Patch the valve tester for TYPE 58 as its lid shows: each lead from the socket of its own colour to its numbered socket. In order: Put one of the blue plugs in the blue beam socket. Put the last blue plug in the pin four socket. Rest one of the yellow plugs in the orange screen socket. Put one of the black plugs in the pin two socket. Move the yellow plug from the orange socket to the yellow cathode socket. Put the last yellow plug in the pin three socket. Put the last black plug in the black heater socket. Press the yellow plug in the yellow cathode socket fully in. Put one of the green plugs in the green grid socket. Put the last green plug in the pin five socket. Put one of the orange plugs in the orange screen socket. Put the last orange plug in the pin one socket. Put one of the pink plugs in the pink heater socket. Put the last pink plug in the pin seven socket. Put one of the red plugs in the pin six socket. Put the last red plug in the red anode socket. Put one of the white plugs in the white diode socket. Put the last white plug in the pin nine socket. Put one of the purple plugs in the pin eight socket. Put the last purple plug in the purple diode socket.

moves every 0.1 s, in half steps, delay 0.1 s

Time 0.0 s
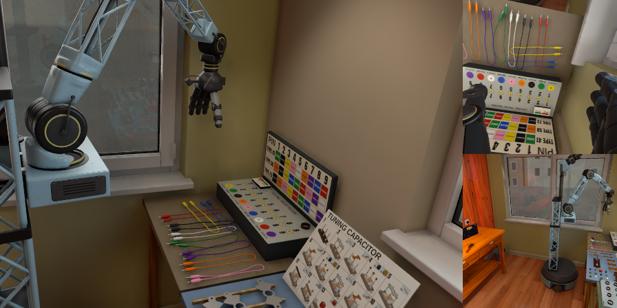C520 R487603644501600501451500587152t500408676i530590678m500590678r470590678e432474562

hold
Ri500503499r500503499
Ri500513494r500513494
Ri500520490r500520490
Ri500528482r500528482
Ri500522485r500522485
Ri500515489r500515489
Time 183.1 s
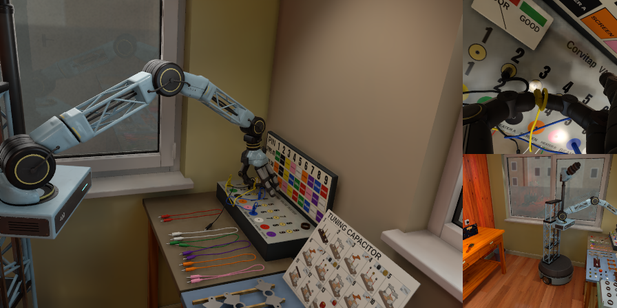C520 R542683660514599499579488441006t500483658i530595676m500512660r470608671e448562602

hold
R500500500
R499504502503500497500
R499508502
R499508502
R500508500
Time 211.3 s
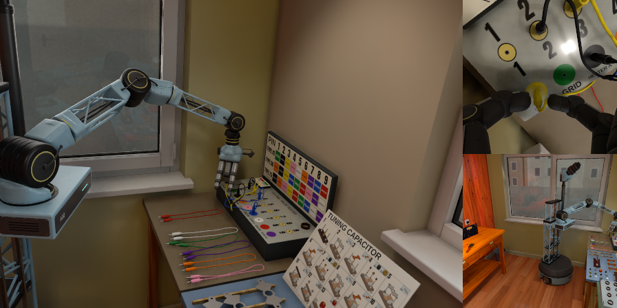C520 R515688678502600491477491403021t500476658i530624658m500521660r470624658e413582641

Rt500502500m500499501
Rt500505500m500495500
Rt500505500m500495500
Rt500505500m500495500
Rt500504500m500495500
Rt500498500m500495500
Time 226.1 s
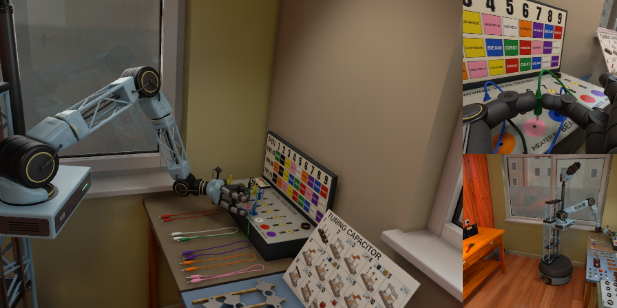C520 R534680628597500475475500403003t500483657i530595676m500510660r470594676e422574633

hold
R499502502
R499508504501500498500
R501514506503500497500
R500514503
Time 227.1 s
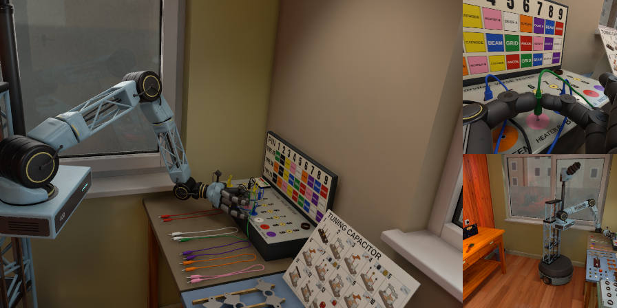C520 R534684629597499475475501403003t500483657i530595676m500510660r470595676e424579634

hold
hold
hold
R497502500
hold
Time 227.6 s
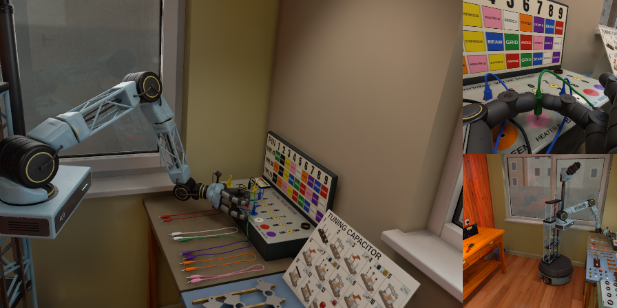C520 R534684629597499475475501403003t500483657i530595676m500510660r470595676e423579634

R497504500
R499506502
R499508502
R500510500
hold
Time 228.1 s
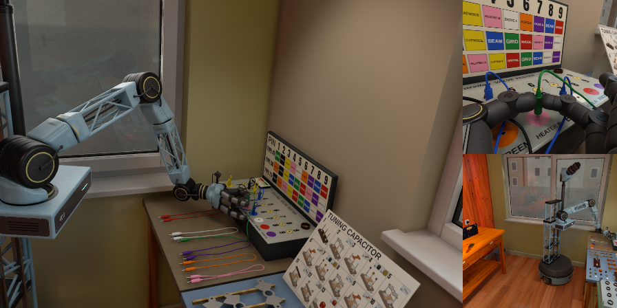C520 R534685629597498475475501403003t500484657i530595676m500511660r470595676e424580634

hold
hold
hold
Rt500508496i500508497m500486491r500506497
R500500500t500499500i500520489m500500497r500519490
Rt500493501i500523486m500510499r500522487
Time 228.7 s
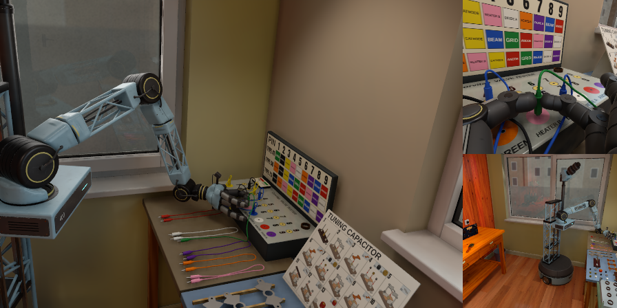C520 R534686629597499475475501403004t500483657i530602673m500511660r470602673e424580634

Rt500492502i500519488m500512500r500520487
Rt500492501i500514489m500511501r500513490
Rt500496500m500505501r500509493
Rm500501500
hold
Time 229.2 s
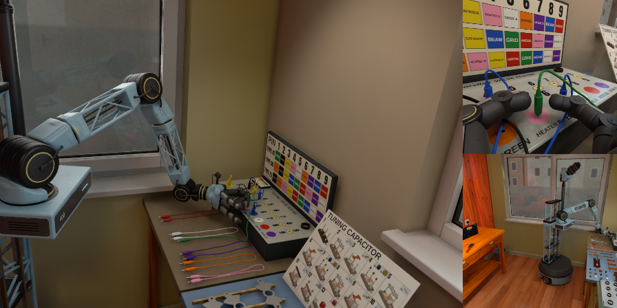C520 R534686629597499475475501403023t500476658i530624658m500522660r470623658e424580634

R498500499500496503500m500499500r500502498
R498498499501492506500
R501496498500486510500t500501500e494472492
R503496500500478513500
R500496500501472514500r500503497
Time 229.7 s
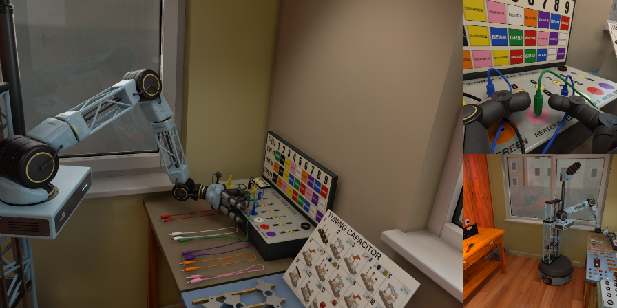C520 R534686629598503483483500402023t500476658i530624657m500522660r470623659e423577633

R501494496502468517500
R500494497500466518500
R501494498497466519500
R501496498496464520500
R503496497495464522500r500502498e524448450
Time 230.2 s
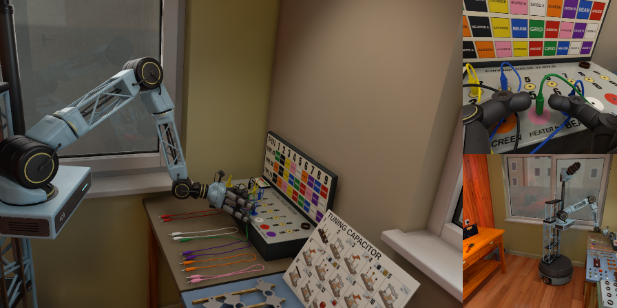C520 R534685630597520514515499401022t500476658i530624657m500522660r470624658e427563623

R503494497494464523500r500502498
R504496498492464525500
R503496497490464528500
R504496498486464530500
R503496500479468532500e510438428
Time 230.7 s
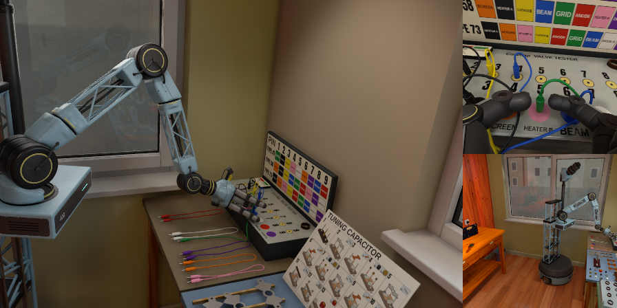C520 R534684630581543540545497411021t500476658i530625657m500521660r470623659e433548606

R504496501470474533500
R507496501462484531500
R510496498454494527500
R508494499451506524500m500503501
R506496499451516522500
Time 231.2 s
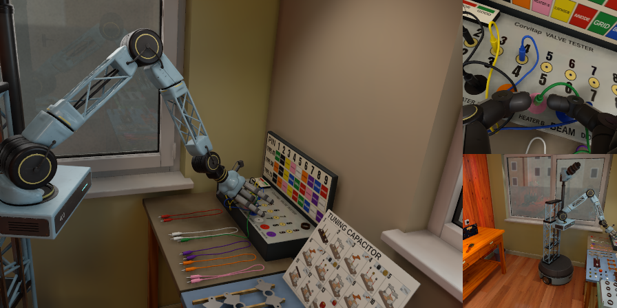C520 R534685629564570530556484419020t500476658i530625657m500520659r470623659e430539600

R503496503456526518500
R502496504462532518500m500502501
R503496505469538518500m500501501e466550573
R503498503473542520500m500499500
R503498503481546523500
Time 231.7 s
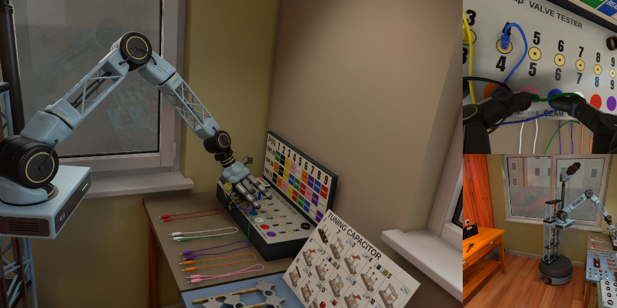C520 R535685628552585489539465415023t500476658i530625657m500523661r470623659e418545617

R501498506488550524500
R503500503494554526500
R502502504497554526500
R502504504501556524500
R500504503505554522500
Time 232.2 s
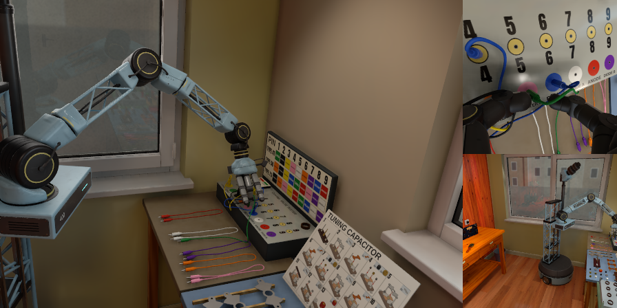C520 R534685628521591465506463407022t500476658i530625657m500522660r470623659e426558621

R500506503513546519500
R503508503521538515500
R502508501530524507500
R500510500535512498500
R499506502532504496500
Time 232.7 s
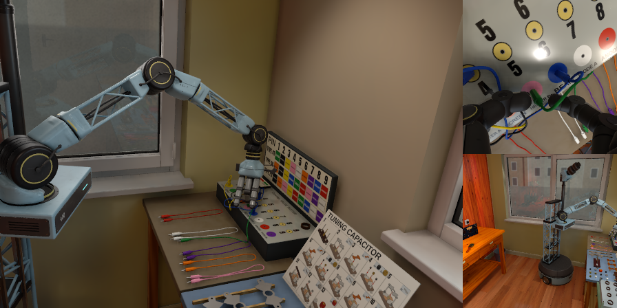C520 R534687628499597477478478405022t500476658i530625657m500522660r470623659e438564614

R499504502524502496500t500502500m500498500r500502498
Rt500505500m500495500
Rm500495500
Rt500504500m500495500
Rt500503500m500495500
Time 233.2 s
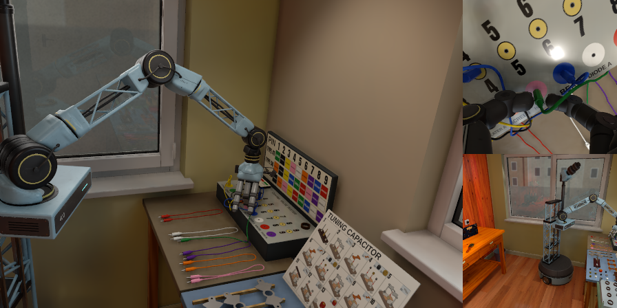C520 R534687629501600491477491403013t500481658i530625657m500517660r470622660e440557607

Rt500503500m500495500
Rt500498500m500495500
Rt500504498i500498502m500492496r500501499
Rt500509495i500493506m500485491r500498502
R500500500t500514492m500479486r500494505
Ri500492506m500480487r500492506
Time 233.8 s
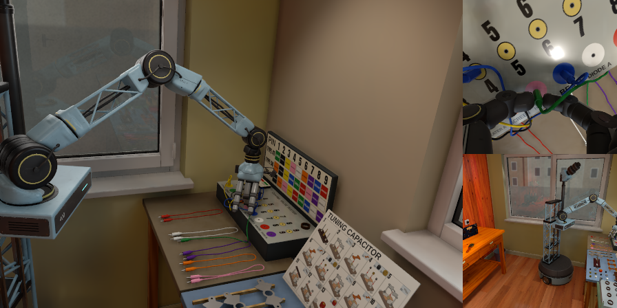C520 R534687629501600491476491403007t500482658i530621660m500512660r470620661e440557607

Rt500514493i500492506r500491506
Ri500492506r500493505
Ri500492505r500492505
Ri500492505m500480488r500492505
Ri500492505r500493504
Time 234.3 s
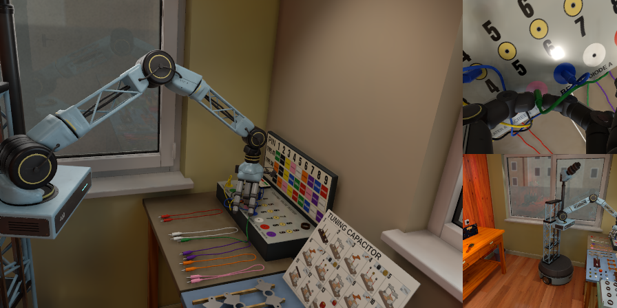C520 R534687629501600491476491403006t500482658i530609669m500512660r470608670e440557607

R498496499i500492505r500494503
R498492499500500497500t500514492i500492505r500495503
R498484499i500493503r500495502
R498472499498500496500i500496502r500496502
R498462499498500496500
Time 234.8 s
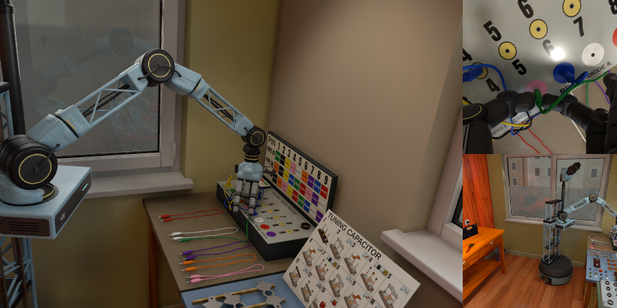C520 R534685629503600491476492403006t500482658i530598675m500512660r470599675e438554607

R499454502i500497501r500496501
R499444502
R496442505
R486448514
R475460524
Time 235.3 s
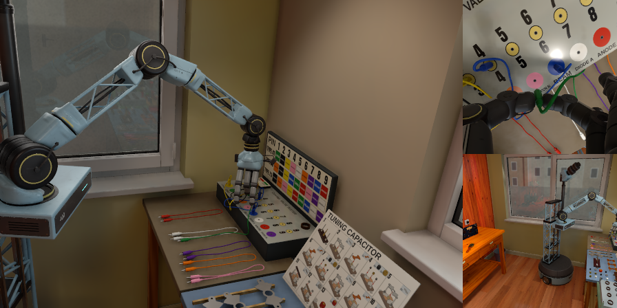C520 R534674629505599490476492403006t500483658i530594676m500512660r470594676e434548606

R464472540
R456482557
R453490573
R457494584
R467496590
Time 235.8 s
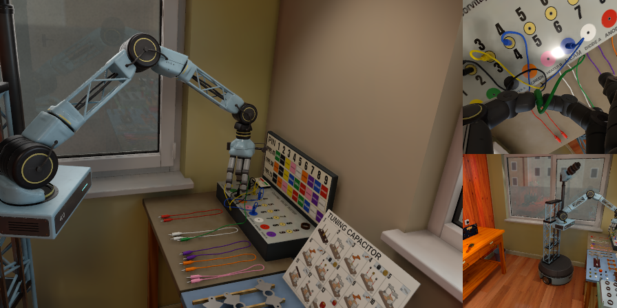C520 R523666643505599490476491403006t500483658i530594676m500512660r470594676e424545611

R480500590
R490510578
R497520563500498500500
R500530541
R501538527500500500500
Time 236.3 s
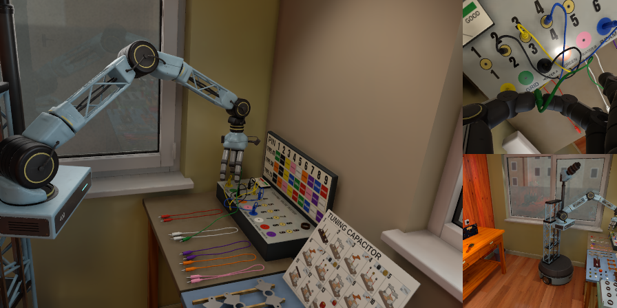C520 R519668662504599489476491403006t500483658i530594676m500512660r470594676e423552618

R501544511
R500546503
R501542498
R500534497
R501524498
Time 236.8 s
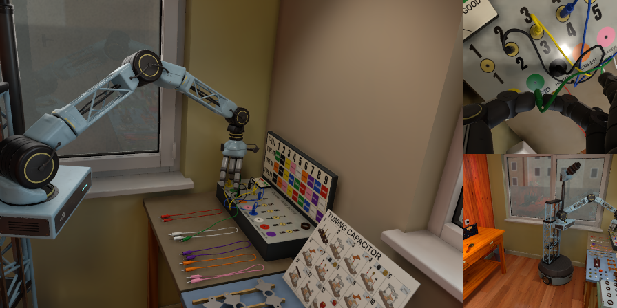C520 R519680666504599489476490403006t500483658i530594676m500512660r470594676e426561622

R501514498
hold
hold
hold
R497504500501500498500
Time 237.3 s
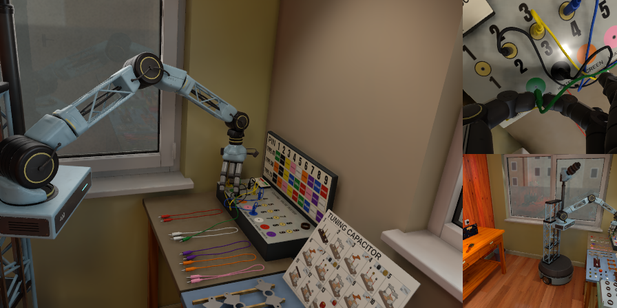C520 R519683666504599489476491403006t500483658i530594676m500512660r470594676e427562623

R497510500
R499510502501500498500
R500510500
R500508500
R498508499
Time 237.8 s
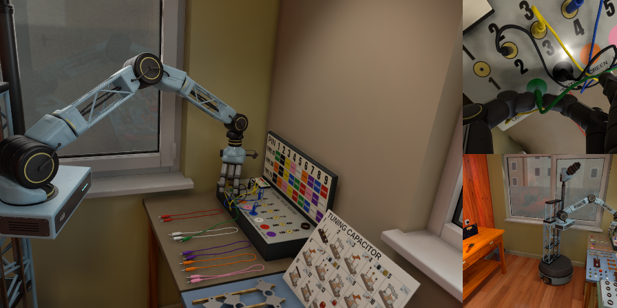C520 R519685666505599490476492403006t500483658i530594676m500512660r470594676e426562623

hold
hold
hold
R500508500
R500516500
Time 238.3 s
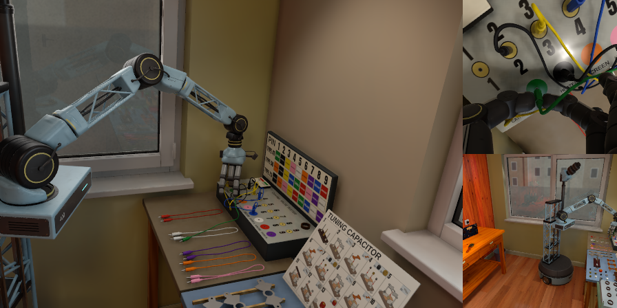C520 R519686666505599490476492403006t500483658i530594676m500512660r470594676e427563623

R500522497
R500524497
R497526497
R496528499
R496522499
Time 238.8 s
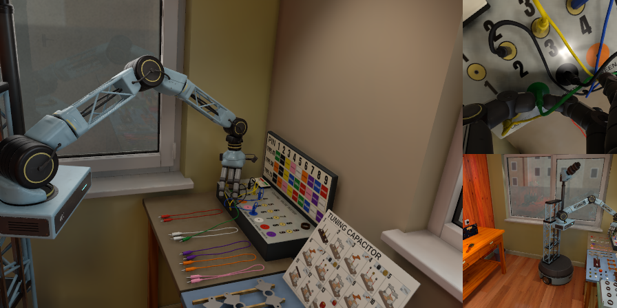C520 R519690666506599491476492403006t500483657i530594676m500512659r470594676e427564624

R499522502
R498522499
R498522496
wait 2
R498510496t500511495i500503499m500481491r500503499
R498500496t500506498i500514493m500489496r500513494
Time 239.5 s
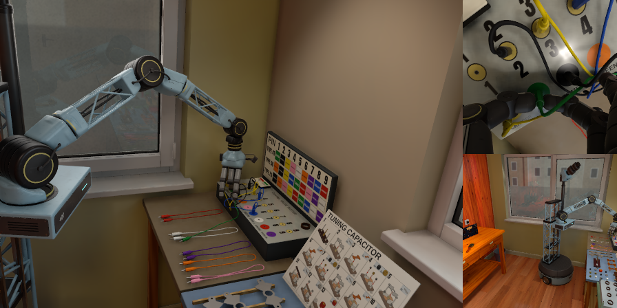C520 R519690666506599491476492403006t500483656i530594676m500513658r470594676e427564624

R495492496t500497501i500523487m500503501r500522488
R494484498t500491501i500522486m500511501r500521487
R486470501t500486502i500516489m500517500r500516489
R478460505t500487500i500510491r500512491
R464458509t500493500m500507501
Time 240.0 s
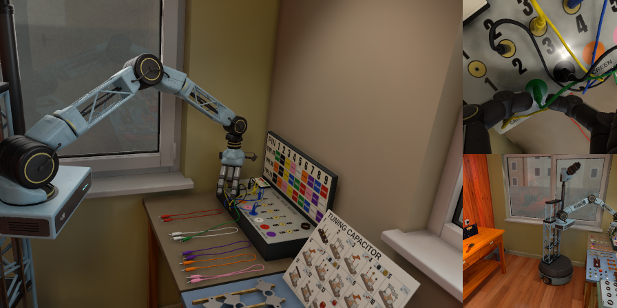C520 R518687666505599490476492403021t500476658i530618662m500521660r470617663e426562623

R454458511
R449448512
R451438512m500499500r500502498
R463446511t500501500
R475462505
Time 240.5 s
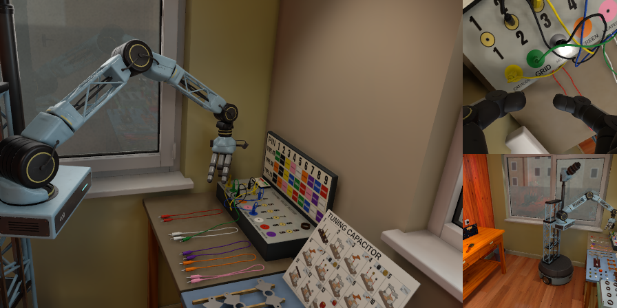C520 R507674669506599491476492403036t500469658i530624657m500528660r470623659e416550622

R487482503r500503497
R496494499
hold
hold
R495502491500498500500
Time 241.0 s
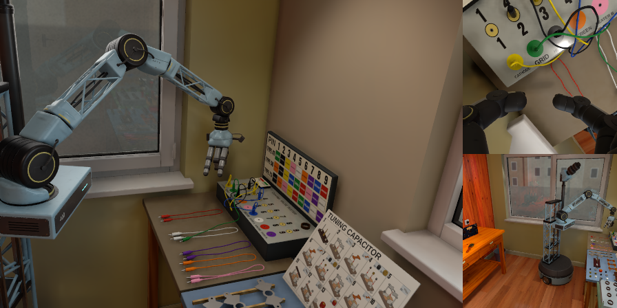C520 R503669669505599490476492403034t500470658i530624657m500528660r470623659e413547621

R489508478501496498500t500501500m500498500r500502498
R484514460504494498500t500505500m500495500
R475522443504490498500m500495500
R466530422504486498500m500495500
R459536409505484497500t500503500
